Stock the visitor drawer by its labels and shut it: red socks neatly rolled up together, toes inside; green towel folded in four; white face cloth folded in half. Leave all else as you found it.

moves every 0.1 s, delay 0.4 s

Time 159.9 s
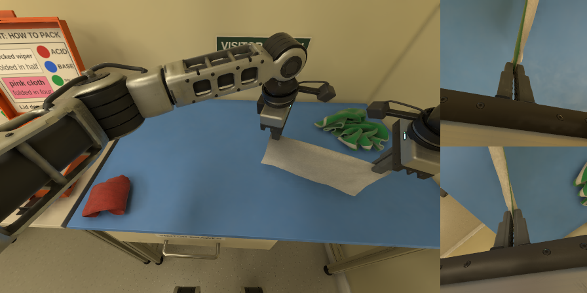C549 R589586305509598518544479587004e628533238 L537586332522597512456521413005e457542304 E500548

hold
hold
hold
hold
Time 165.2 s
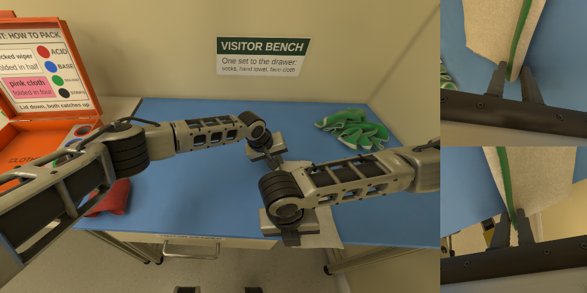C549 R544622278536593490593463495024e595557288 L547622337554584509416553505024e455561299 E500548

R485466498500500503500e490473514 L481466504500500503500
R503461506e509464505 L475463499
R520463516501500501503e524456495 L466465496499499501503
R527473529504502501500 L464473495497497499500
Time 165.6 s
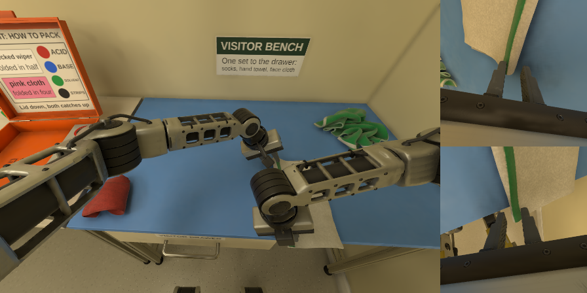C549 R539619278536593491593463495024e590555292 L543619338553584509415553505024e450560300 E500548

R528485538507503501500 L468481494495494497505
R527496545510504500500 L474490495492490495500
R526502549512504500503 L477496496489488494504
R526505551512505500500 L479499496488487494500e475503492
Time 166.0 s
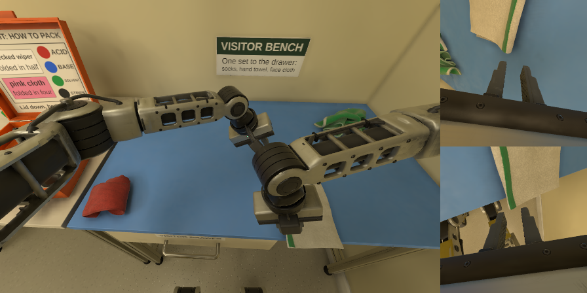C549 R540605281534594492594466494027e592540294 L532605338550586510414550504027e438552303 E500548

R526505552513505500500 L479500496488486494505
R526504552513505500500 L479500495488486494500
R526504551513504501504e509497491 L479500496489486494505
R526504551513504501500 L480499496489486494500
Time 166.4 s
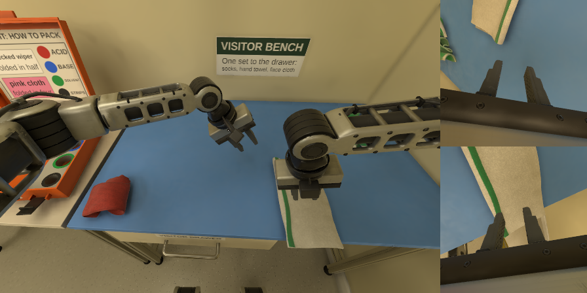C549 R551601299532595502594468485030e603535286 L520599336555583508418555487036e424551301 E500548

R526504552513505501500 L479499496489486494505
R526505552513505501500 L479499496489487494500
R526504552513504501504 L479499497489487493505
R526504551513504501500e497503503 L480499497488486493500
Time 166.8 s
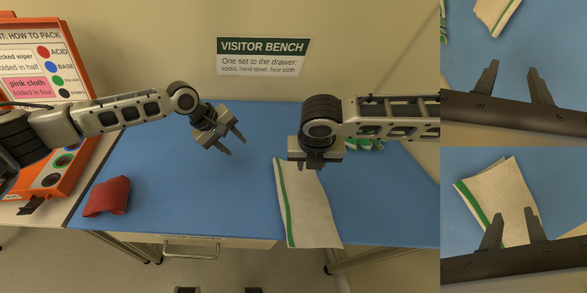C549 R563603320532593517592473473034e608534282 L511599334561579506428558461046e414553297 E500548

R525504551513505501500e495503505 L479500496488486494505
R525503551513505500500e491506509 L479500497489486494500
R525504551513504500504e490509509 L479499497489486494505
R525504551514504501500e488509511 L479499497489486494500
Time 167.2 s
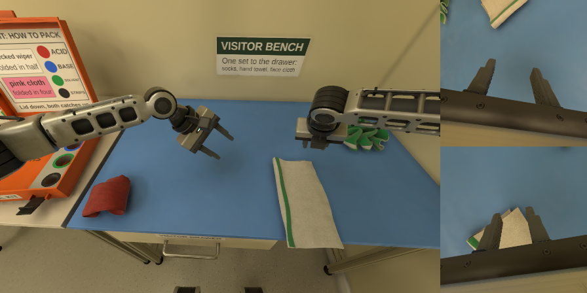C549 R574604342533589531590480462038e609535280 L502598333567574506444556439056e404555291 E500548

R525504551514505501500 L479499497489487493505
R525504551513505501500 L479500497489487493500
R523503548512504501500 L478499497488486494504
R514502529508502501500 L479499496488486494500e484495482
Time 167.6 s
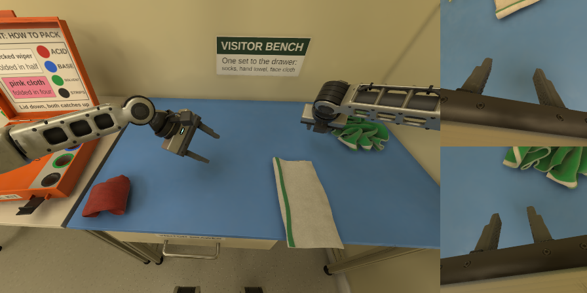C549 R586606363535583544587488453042e606538284 L493598331571569509463548420066e395556284 E500548

R504501510504500500503 L479499497489486494505e484493482
L478499497489486494500
R498501500500500500500 L478500497489486493505
L478500498489487493500
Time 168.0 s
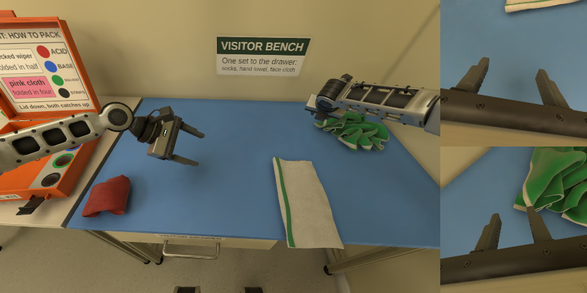C549 R598607386538573557584499445042e597543290 L482598330576564513488534407075e386555274 E500548

L479499497489487494505
L479499497489486494500
L480499497490487494500
R500500500 L487500499493492496500
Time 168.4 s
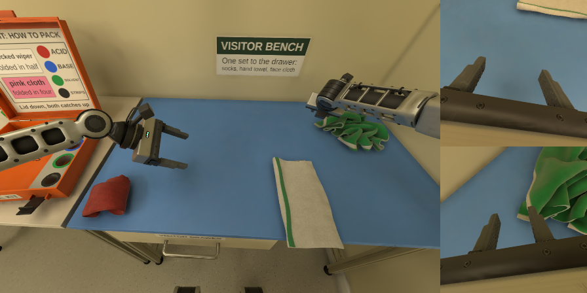C549 R598607387538572558584500445045e597543290 L473597329578559519511518402085e380553266 E500548

hold
hold
L500500500
R500503502500500500494
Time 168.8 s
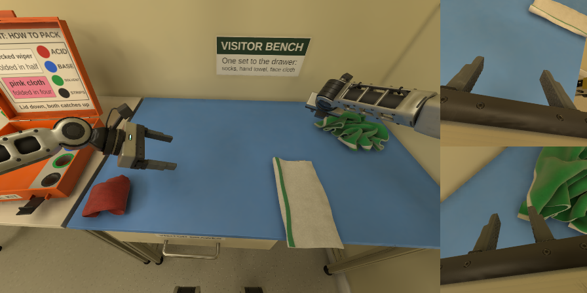C549 R598607387538572558584500445045e597544290 L465597328579556525528503404090e377551260 E500548

R500517511501502499500
R499532520502504499497
R500535519502504499500
R503528512
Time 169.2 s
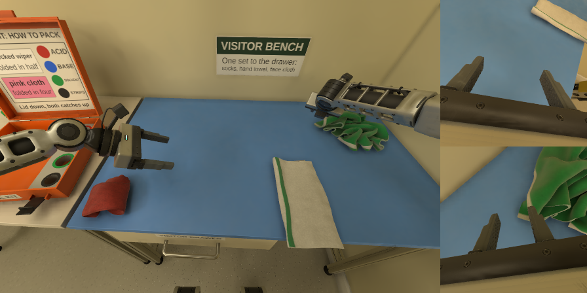C549 R598607387538572558584500445045e597544290 L464597328579556525531500405090e376551259 E500548

R508517502501501499500
R510509495
R512504492
R510502493
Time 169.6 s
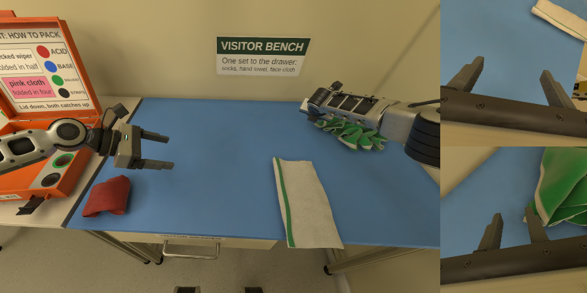C549 R598619394542571557581500441036e582554296 L464597328579556525531500405090e376551259 E500548

R507503495
R503506498500500500491
R502505498
R503504497500500500482e502498500
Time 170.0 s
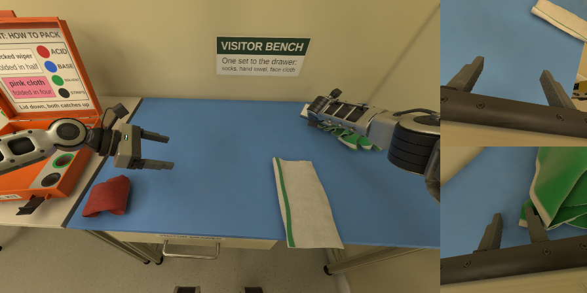C549 R603623392542570558581500441036e585555294 L464597328579556525530500405090e376551259 E500548

R505505496
R504505496500500501486
R504505496
R505505496499500501495
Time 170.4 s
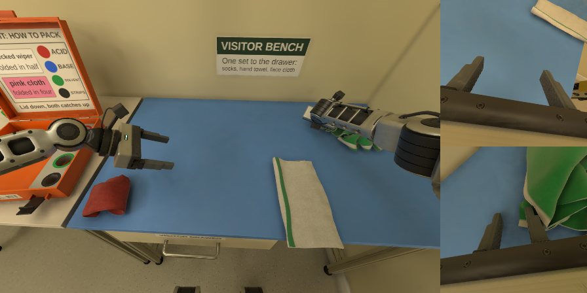C549 R604623391542569558581500441035e586555294 L464597328579556525530500405090e376551259 E500548

R506505496499500500495
R505505496
R504504496
R503503497
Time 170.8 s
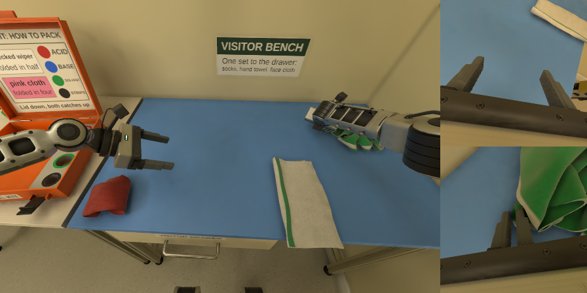C549 R606624390543569559581500441002e589554293 L464597328579555525530500405090e376551259 E500548

hold
R501502499
hold
hold
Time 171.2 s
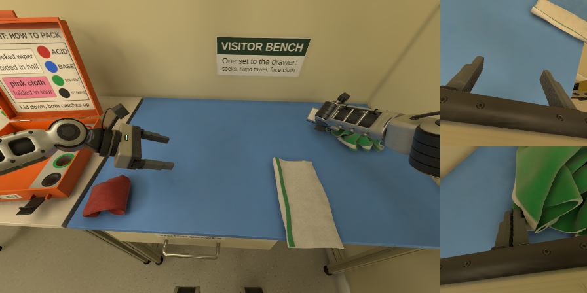C549 R607624389542569559581500441002e590554292 L464597328579556525530500405090e376551259 E500548

hold
R498480498498497500500
R495457497497493501500
R494443497497491501500
R492444496497491500500e523468490
R491445496497491500500e519468489
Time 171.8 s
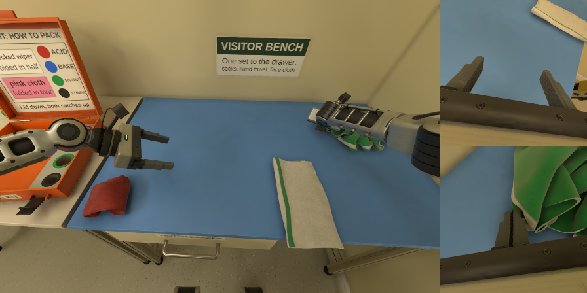C549 R607624389542569559581500441002e590554292 L464597328579556525530500405090e376551259 E500548

R489445496497491500500e515472490
R487446495497492500500e512476492
R484447495497493500500e507475492
R482447495498493500500
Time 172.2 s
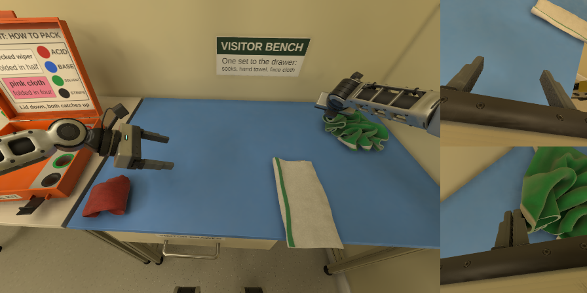C549 R604600387534572560588498452002e603538286 L464597328579556525530500405090e376551259 E500548

R482448494498494500500
R481448494498494501500
R481448493497494500500
R480448494498494500500
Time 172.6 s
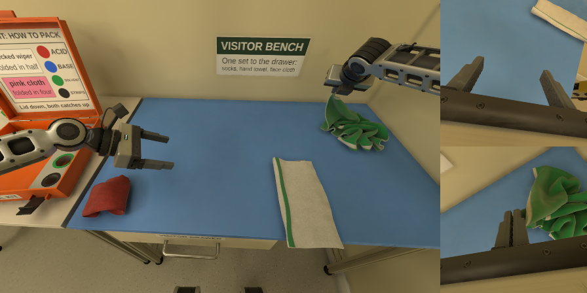C549 R599580385528574561592497461002e606530284 L464597328579556525530500405090e376551259 E500548

R480448494498494500500e493477501
R481448494498494500500e491474501
R481448493498494500500
R481449493498494500500
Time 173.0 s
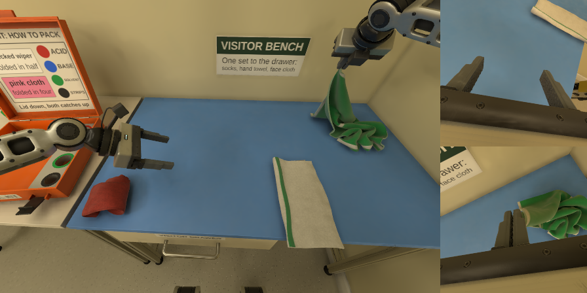C549 R590555382522576561596496471002e606520282 L464597328579556525530500405090e376551259 E500548

R480449493498494500500
R478451492498494500500
R476454489498494500500
R474458486498495500500
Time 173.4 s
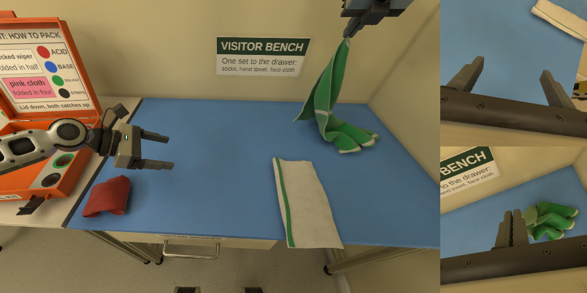C549 R583536380517578561598495479002e603512283 L464597328579556525530500405090e376551259 E500548

R471461483499496500500e483477499
R468464480499496500500e484477497
R465467477499497500500
R462471475499497500500
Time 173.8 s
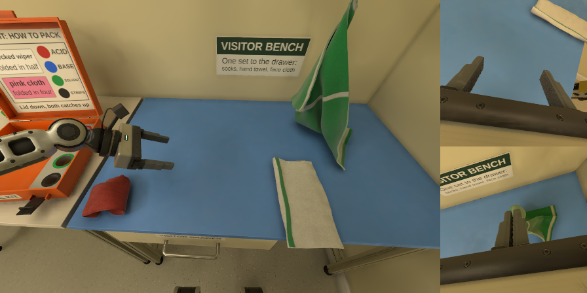C549 R573513375511580559599495489002e594501285 L464597328579556525530500405090e376551259 E500548

R460475473499497500500
R459475472499497500500
R459475471
R459476471499498500500e477480494
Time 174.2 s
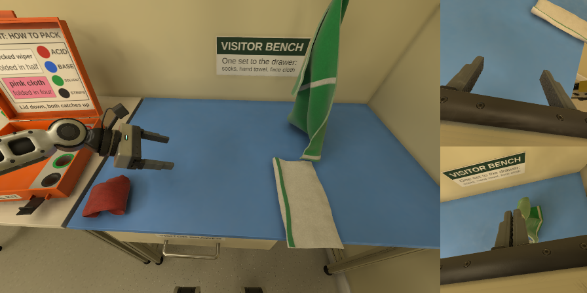C549 R558498366507581559600495494002e587492284 L464597328579556525530500405090e376551259 E500548

R459476472499497500500e475480493
R462478476e473483494
R464481481499498501500e472486495
R468486488
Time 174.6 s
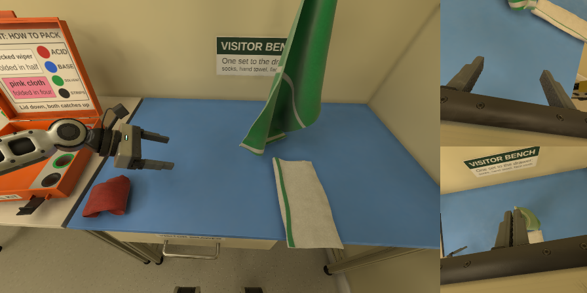C549 R543489356506581558600495498002e581487283 L464597328579556525530500405090e376551259 E500548

R473490494
R478496498
R483500500
R490506501
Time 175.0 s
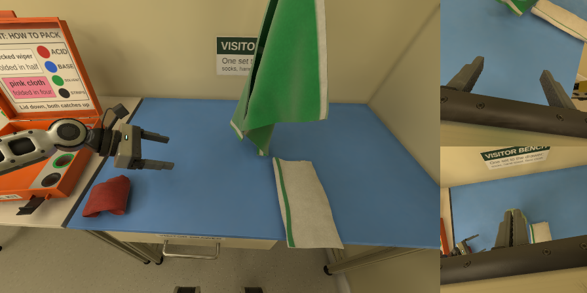C549 R527480346503582557600495501002e570479281 L464597328579556525530500405090e376551259 E500548

R495511500
R499515500
R500515500
R500515501
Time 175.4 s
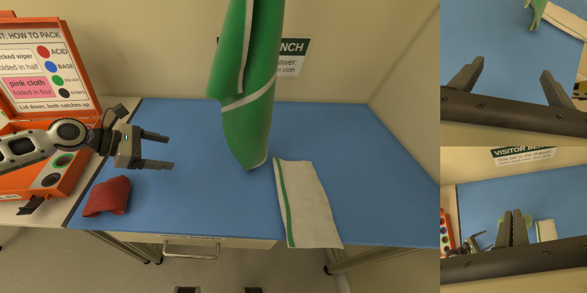C549 R516477344503582557600495501002e561478281 L464597328579556525530500405090e376551259 E500548

R500515500
R500509500
R500503500
hold
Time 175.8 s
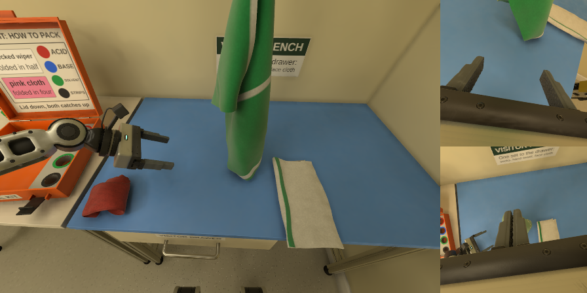C549 R515483344503582557600496501002e564480282 L464597328579556525530500405090e376551259 E500548

hold
hold
hold
hold
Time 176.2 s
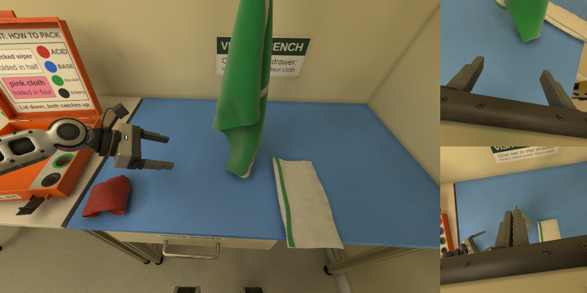C549 R515487345503582557600496501002e566481284 L464597328579556525530500405090e376551259 E500548

hold
hold
hold
hold
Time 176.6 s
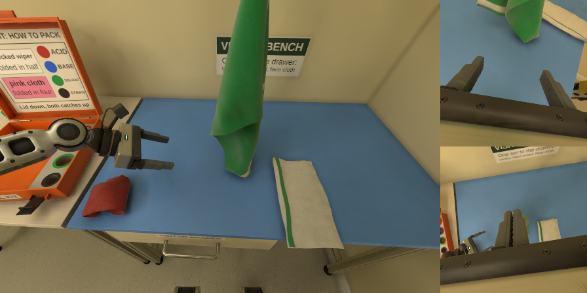C549 R515487345503582557600496501002e566481284 L464597328579556525530500405090e376551259 E500548

hold
hold
hold
hold
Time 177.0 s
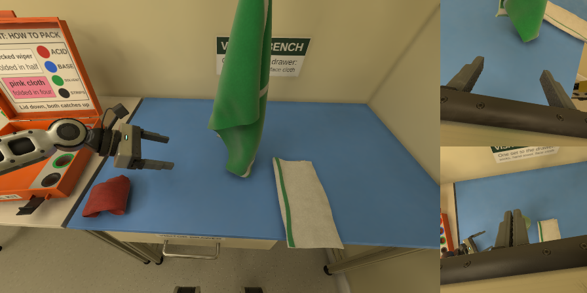C549 R515487344503582557600496501002e566481284 L464597328579556525530500405090e376551259 E500548

hold
hold
hold
hold
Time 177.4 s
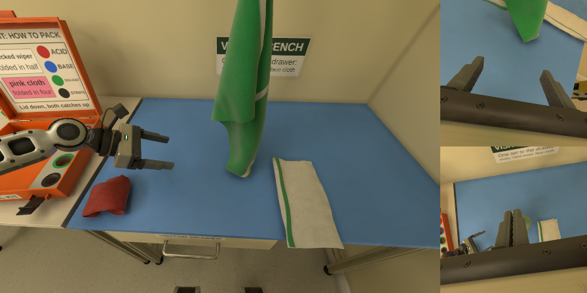C549 R515487344503582557600496501002e566481284 L464597328579556525530500405090e376551259 E500548

hold
hold
hold
hold
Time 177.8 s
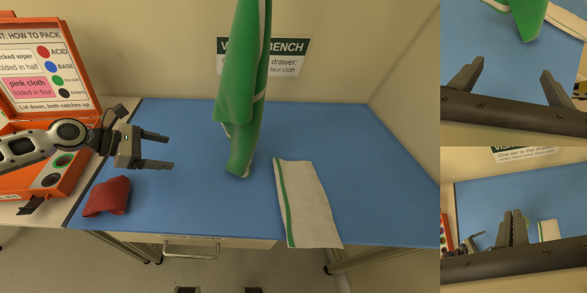C549 R515487344503582557600496501002e566481284 L464597328579556525530500405090e376551259 E500548

hold
hold
hold
hold
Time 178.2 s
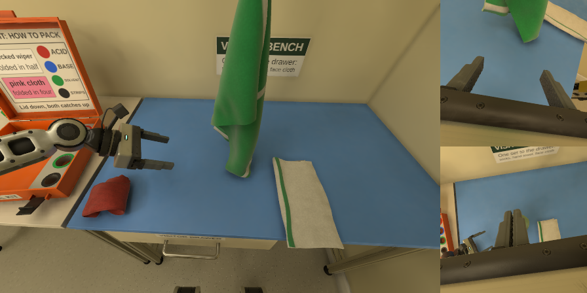C549 R515487344503582557600496501002e566481284 L464597328579556525530500405090e376551259 E500548

hold
hold
hold
hold
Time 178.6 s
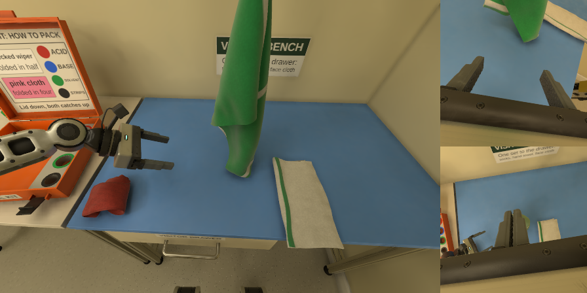C549 R515487344503582557600496501002e566481284 L464597328579556525530500405090e376551259 E500548

hold
hold
hold
hold
